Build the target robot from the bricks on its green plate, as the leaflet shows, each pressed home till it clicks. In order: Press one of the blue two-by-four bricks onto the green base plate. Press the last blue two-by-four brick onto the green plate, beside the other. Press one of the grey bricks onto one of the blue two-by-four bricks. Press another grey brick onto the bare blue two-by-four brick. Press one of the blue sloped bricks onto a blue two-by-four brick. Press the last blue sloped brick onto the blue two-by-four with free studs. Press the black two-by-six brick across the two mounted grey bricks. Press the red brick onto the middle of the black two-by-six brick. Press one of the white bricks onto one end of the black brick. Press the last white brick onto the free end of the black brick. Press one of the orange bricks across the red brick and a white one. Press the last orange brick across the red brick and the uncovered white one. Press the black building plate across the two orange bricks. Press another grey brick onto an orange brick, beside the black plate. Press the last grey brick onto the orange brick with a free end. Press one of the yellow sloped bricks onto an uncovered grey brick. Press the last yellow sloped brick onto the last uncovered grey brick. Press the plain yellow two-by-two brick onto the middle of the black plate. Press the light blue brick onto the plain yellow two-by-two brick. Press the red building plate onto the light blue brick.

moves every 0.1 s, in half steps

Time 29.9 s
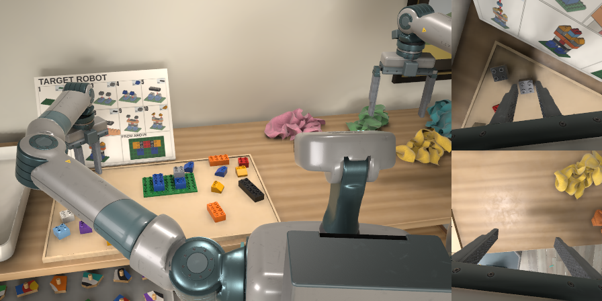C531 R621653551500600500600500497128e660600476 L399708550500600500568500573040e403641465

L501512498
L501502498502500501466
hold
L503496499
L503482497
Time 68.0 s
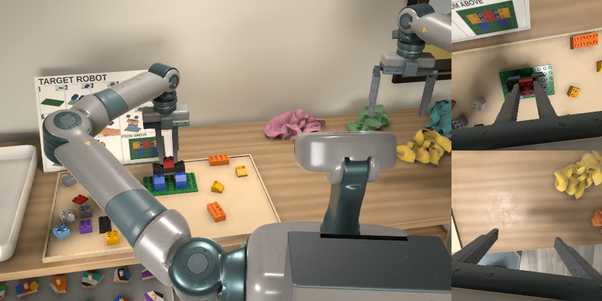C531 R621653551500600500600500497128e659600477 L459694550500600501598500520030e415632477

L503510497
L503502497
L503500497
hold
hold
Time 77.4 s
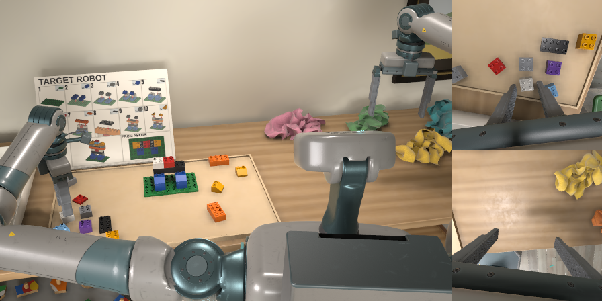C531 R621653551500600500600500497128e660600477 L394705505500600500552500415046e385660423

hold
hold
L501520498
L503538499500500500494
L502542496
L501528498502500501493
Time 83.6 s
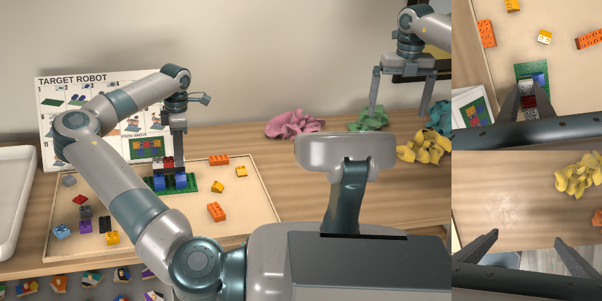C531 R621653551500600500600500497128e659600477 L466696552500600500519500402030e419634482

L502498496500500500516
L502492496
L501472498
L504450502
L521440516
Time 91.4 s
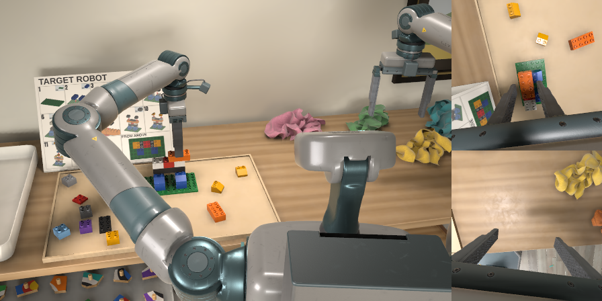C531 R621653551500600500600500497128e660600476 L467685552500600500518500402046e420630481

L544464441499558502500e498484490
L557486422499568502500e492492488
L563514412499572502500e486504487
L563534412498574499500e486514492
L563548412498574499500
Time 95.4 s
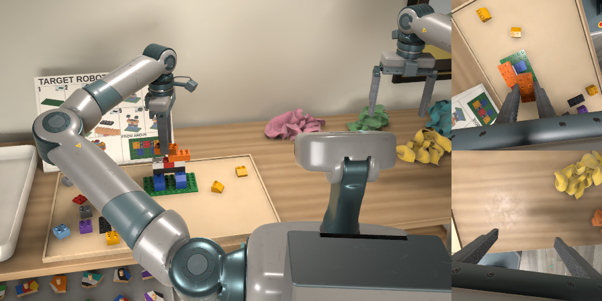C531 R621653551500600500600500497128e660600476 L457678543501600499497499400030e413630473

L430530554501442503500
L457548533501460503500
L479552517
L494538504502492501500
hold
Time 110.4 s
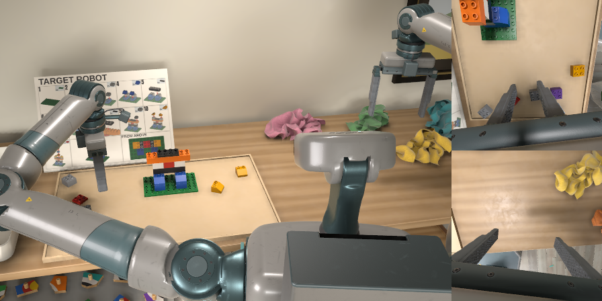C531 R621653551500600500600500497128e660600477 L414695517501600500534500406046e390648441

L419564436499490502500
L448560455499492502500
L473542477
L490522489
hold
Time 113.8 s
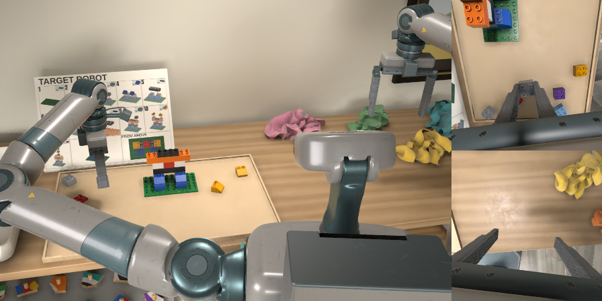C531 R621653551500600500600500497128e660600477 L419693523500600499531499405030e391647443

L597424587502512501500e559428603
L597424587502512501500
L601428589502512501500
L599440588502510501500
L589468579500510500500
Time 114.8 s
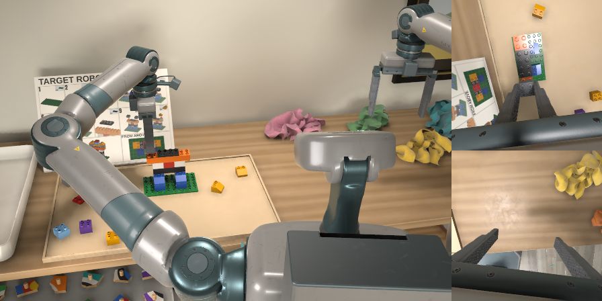C531 R621653551500600500600500497128e660600476 L446682548500600500520500402030e411633472

L501502498500500500500
hold
hold
hold
L502502496
L503508497e503498503
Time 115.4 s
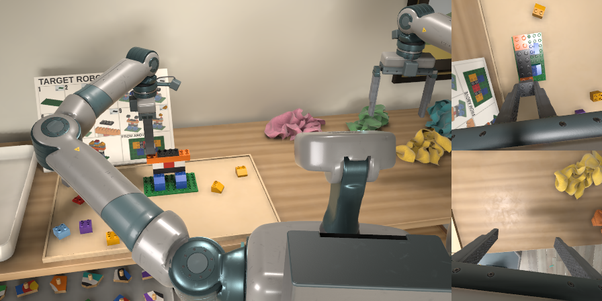C531 R621653551500600500600500497128e660600476 L446683548500600500520500402030e411633473

L503510497
L505510498
L507506499
L507502499
L505500498
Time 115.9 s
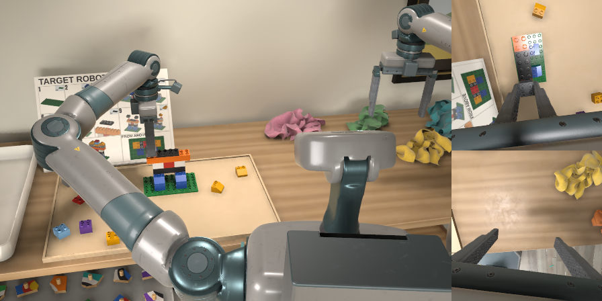C531 R621653551500600500600500497128e660600476 L447685548500600500520500402030e411633473

L504498495
L502500496
L500500500
L500512500
L500522500
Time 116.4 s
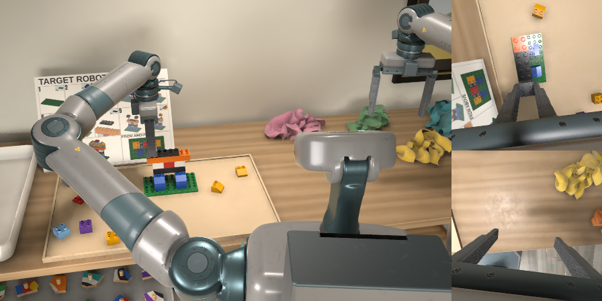C531 R621653551500600500600500497128e660600476 L447685548500600500520500402030e411633473

L501524498
L500520500
L500508500
L500502500
L501500498
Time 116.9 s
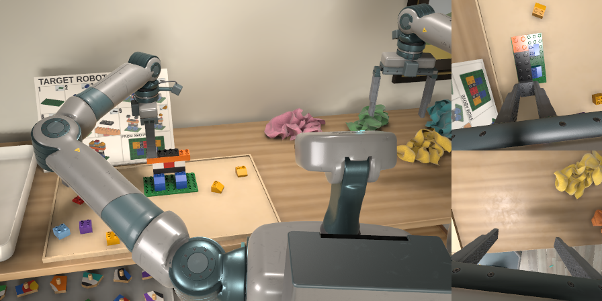C531 R621653551500600500600500497128e660600477 L447686548500600500520500402030e411634473

hold
L501500498
hold
hold
L501498498500500500516
L501492498
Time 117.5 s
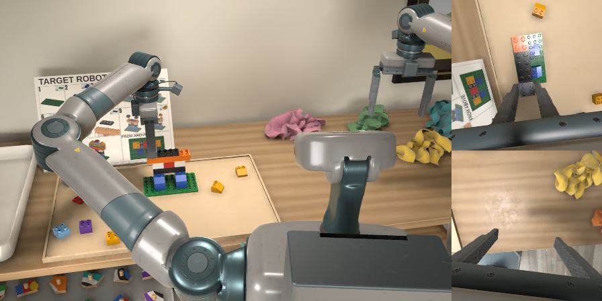C531 R621653551500600500600500497128e660600477 L447686548500600500520500402036e411634473

L501472498
L496448498
L466438498500488500500e508474497
L431444498500476500500e498480486
L390476497500464500500e484498477
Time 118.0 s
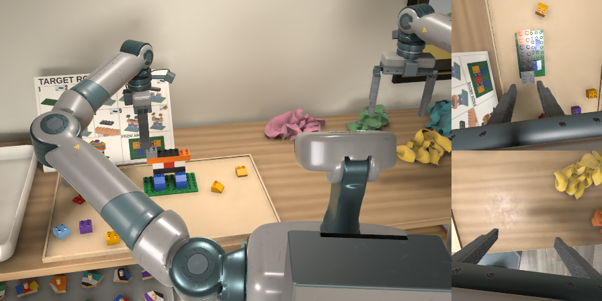C531 R621653551500600500600500497128e660600476 L441677548500600500527500404046e411631472

L362510495500460500500e473518473
L347544495499456502500e467532470
L344562496499456502500
L346572497501456503500
L346576497501456503500
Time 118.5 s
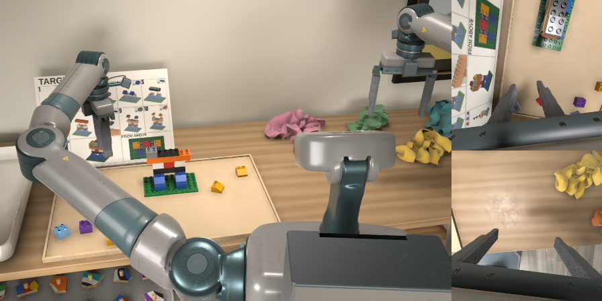C531 R621653551500600500600500497128e660600476 L410687548501600499555499416046e405636466

L346578497501456503500
L353578496501456503500e492536503
L382576495501462503500e496534509
L418570496501470503500e499528508
L457550498501480503500
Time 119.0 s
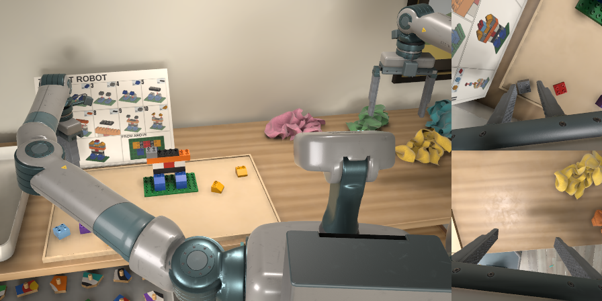C531 R621653551500600500600500497128e660600476 L385703548501600499575499434046e402644465

hold
hold
hold
hold
L499518497
L499536497502502501494
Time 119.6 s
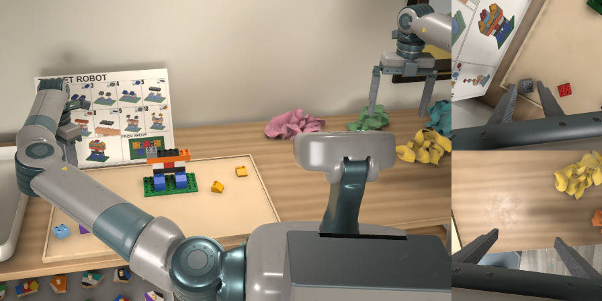C531 R621653551500600500600500497128e660600476 L384705548500600500577500437046e402646465

L499540497
L501528498503500499494
hold
L503502497500500500466
L502498496
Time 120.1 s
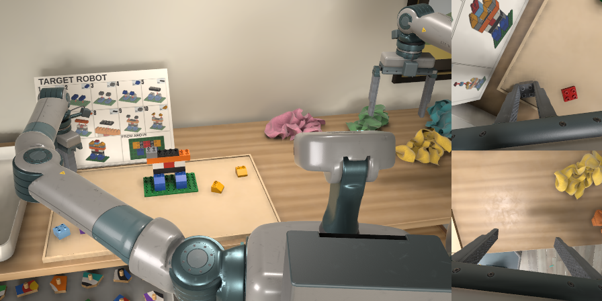C531 R621653551500600500600500497128e660600476 L383711548500600501577500436030e401648464

L501496498
L501482498
L507462499
L529436500500508500500
L556416501500516500500e512464503
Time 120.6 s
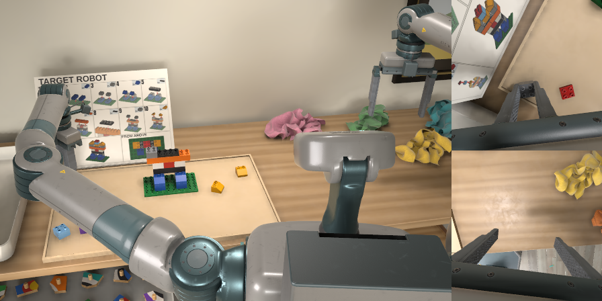C531 R621653551500600500600500497128e660600476 L383708548500600500577500436030e401647464

L592408504500526500500e515456507
L620408505500530500500
L638412505500530500500
L644414505498530499500
L646416506498532499500e536456533
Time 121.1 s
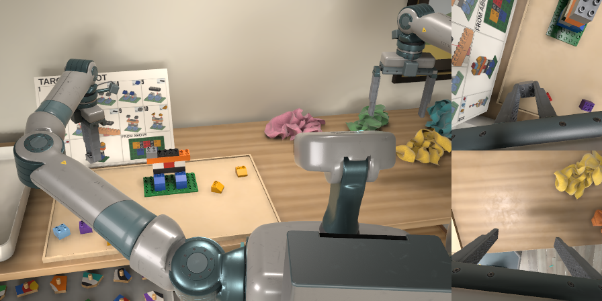C531 R621653551500600500600500497128e660600477 L407689549499600501563501422030e404639465

L648416507498532499500e543450537
L651422506498532499500e547450541
L652430507498530499500e551458542
L659452507499530497500e553464548
L663472507499530497500e556472551
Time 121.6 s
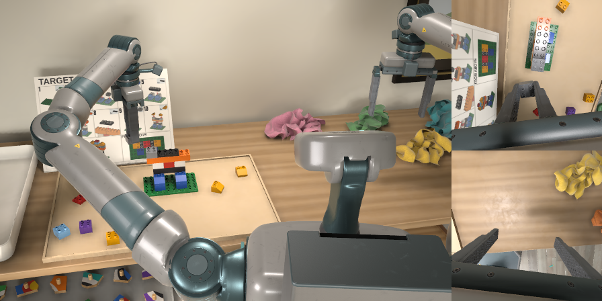C531 R621653551500600500600500497128e660600477 L437675551499600500544500410030e413629473

L665492508501532498500e559478555
L663506507500532500500e561486555
L644524505500530500500e555496553
L617542504499526497500e543508546
L574548502499518497500
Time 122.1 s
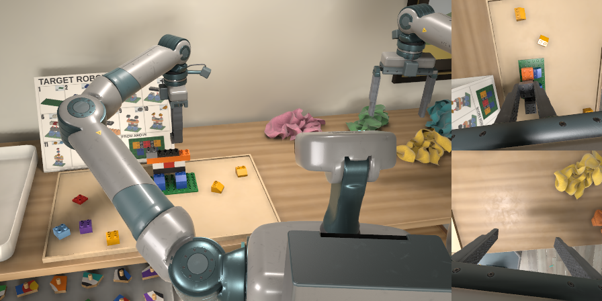C531 R621653551500600500600500497128e660600476 L468677553499600500523500403030e424626483

L537542501
L512526499
L503512497
hold
hold
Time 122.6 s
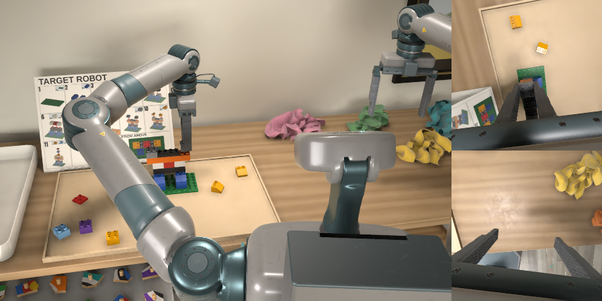C531 R621653551500600500600500497128e660600476 L473683553500600500519500402030e424628484

hold
hold
L499498497
hold
L497498497
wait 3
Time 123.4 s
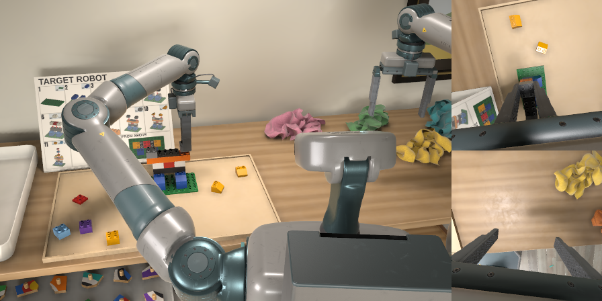C531 R621653551500600500600500497128e660600476 L472683553500600500519500402030e424628484

hold
L499504497
L496508498
L496512498502498501500
L496510498
L497506497
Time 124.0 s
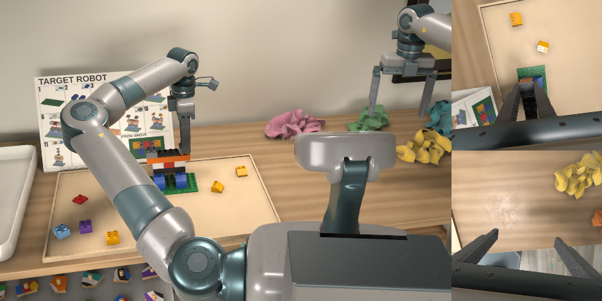C531 R621653551500600500600500497128e660600476 L472685553500600500520500402030e423629484

L495502496
hold
L496500498
L499500497
L500504496
L502514496
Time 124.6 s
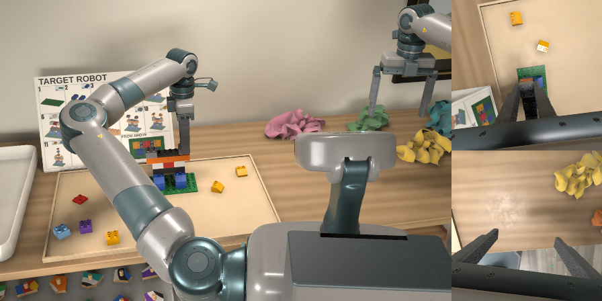C531 R621653551500600500600500497128e660600476 L471685553500600500520500402030e423630484

L501524498
L501526498
L501520498
L499512497
L499504497
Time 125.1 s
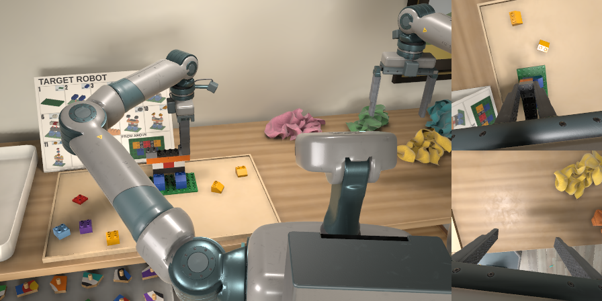C531 R621653551500600500600500497128e659600477 L471686553500600501520501402030e423630484

L499502497
hold
hold
L499500497500502500516
L501494498
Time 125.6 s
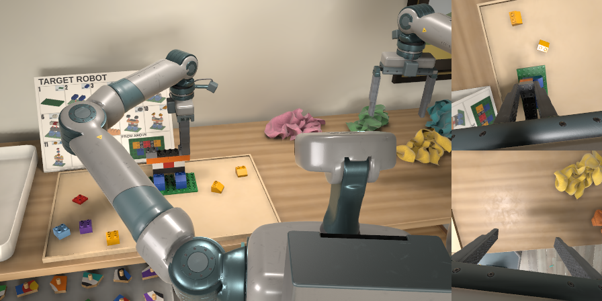C531 R621653551500600500600500497128e659600477 L471686553500600501520501402032e422631484

L501474498
L507450494500502500500e516474503
L534438482500512500500e524466506
L565446468500526500500e528468510
L589494457499538502500e527490519
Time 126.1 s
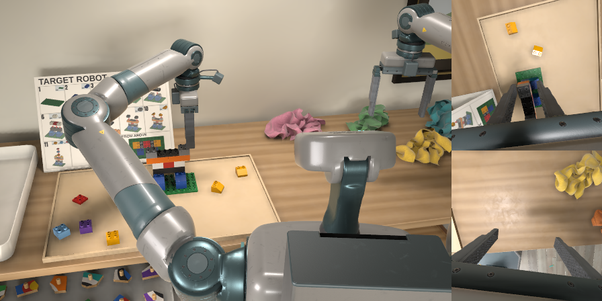C531 R621653551500600500600500497128e660600476 L477677550500600501511501401046e425626484

L600552453499544502500e523516528
L595606455498546499500e515538531
L583630460498548499500
L560626470499542497500
L540608479499534497500
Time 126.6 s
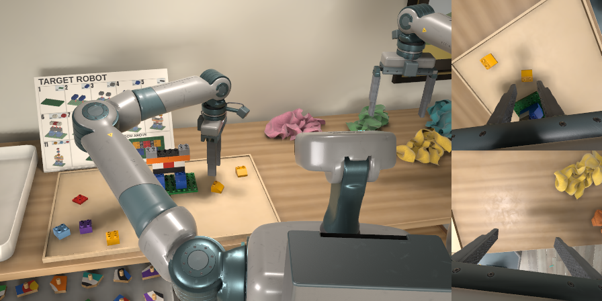C531 R621653551500600500600500497128e660600476 L494698543499600500480500402046e428632489

L521568487501520498500
L510534493
L503510497500504500500
hold
hold
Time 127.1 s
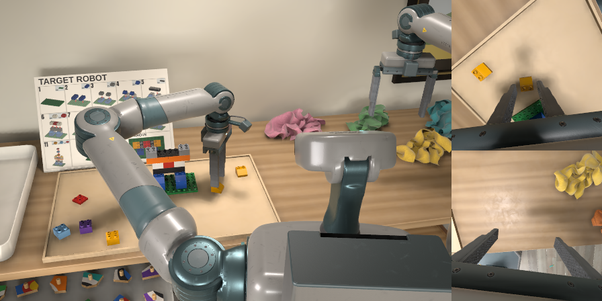C531 R621653551500600500600500497128e660600476 L496705542500600500473500404046e428637491

hold
hold
L499518497
L501536498503498499494
L500540500
L500528500501498498494
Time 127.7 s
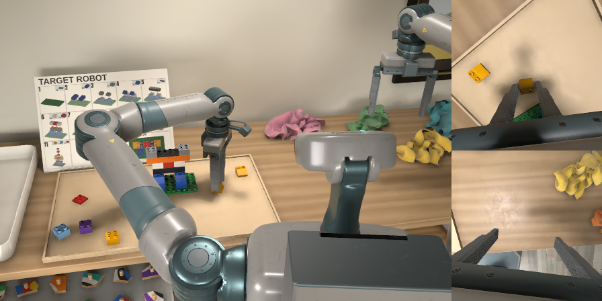C531 R621653551500600500600500497128e660600476 L496709542500600500473500404040e427639491

L498512499500498500500
L501504498500500500466
L501500498
L501498498500500500500
L501484498e504488500
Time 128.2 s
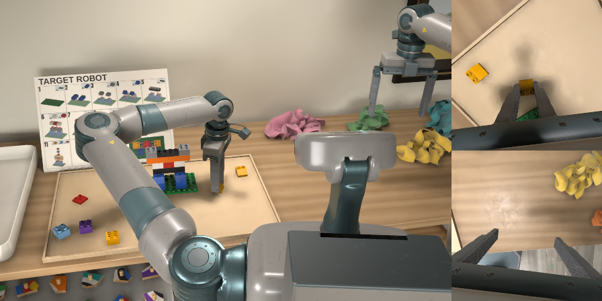C531 R621653551500600500600500497128e660600476 L496711542500600500474500403030e427640491

L498464499500498500500
L488426503500488500500
L472390509500476500500
L453362516500466500500e499442478
L437350524500460500500e501436474
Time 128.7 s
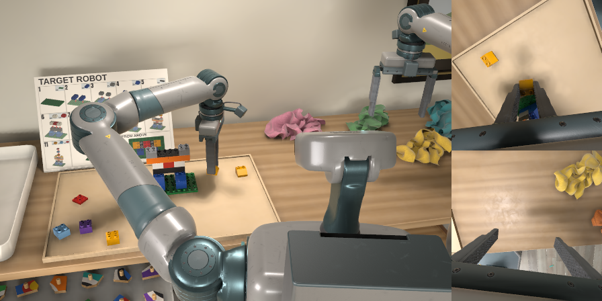C531 R621653551500600500600500497128e660600476 L491693544501600500487500401030e427633488

L419352530499458502500e502440475
L406370535499456502500e502450477
L400418537499458502500
L405470536501464503500
L432512525501476503500
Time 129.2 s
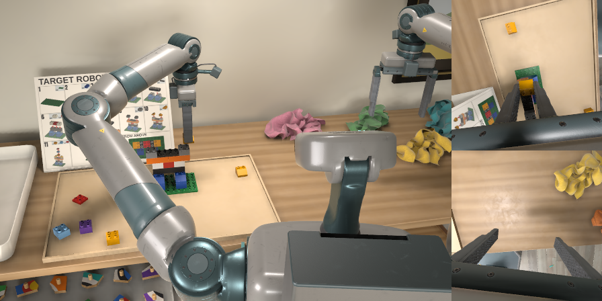C531 R621653551500600500600500497128e660600476 L472674551500600500516499401030e425625483

L461528513
L488522503
L498512499500498500500
hold
hold
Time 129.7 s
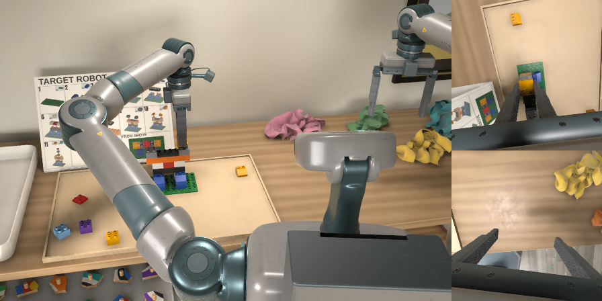C531 R621653551500600500600500497128e660600476 L469678553500600500520500402030e423627483

L501498498
hold
hold
hold
L503496499
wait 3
L503504497502500501500
L505508498
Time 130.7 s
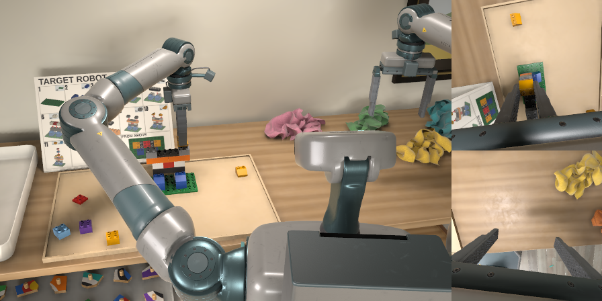C531 R621653551500600500600500497128e660600476 L470678553500600500520500402030e424627483

L505512498
L506510501
L505506498
L506502496
L502502495
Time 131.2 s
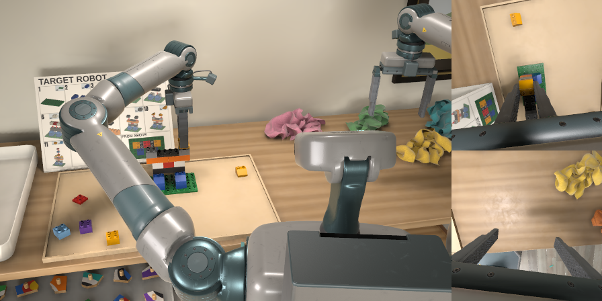C531 R621653551500600500600500497128e660600476 L470680553500600500520500402030e423628483

L500504496
L499516497
L501526498
L501528498e500508504
L501520498
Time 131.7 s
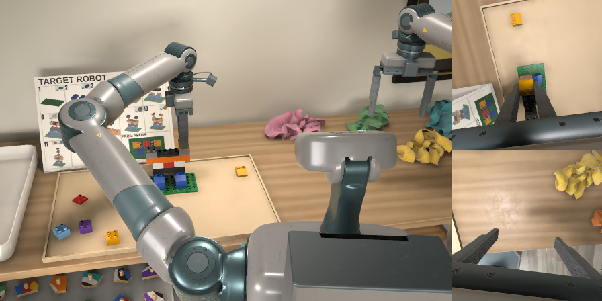C531 R621653551500600500600500497128e660600477 L471681553500600501520501402030e423628483

L501514498
L499506497
L499504497
hold
hold
